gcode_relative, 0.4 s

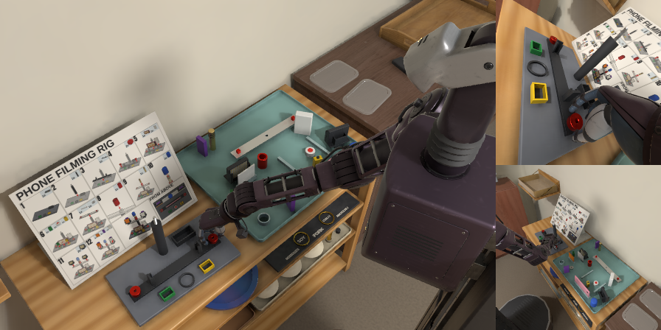R 510 -56 37, 0 1 -100, 93 38 0, 13, tips 0 22 105, 26 56 106, 6 37 59, -8 34 53, -18 34 47. Base. Camera 80 535 1184, 31 -57 -76, -88 -47 -1

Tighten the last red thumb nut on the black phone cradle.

G91 G1 X0.0 Y0.0 Z0.0 A0.0 B0.0 C0.0 S0.0
M100 (thumb) 12.9 13.5 -1.8
M100 (index) -8.7 -14.1 -4.8
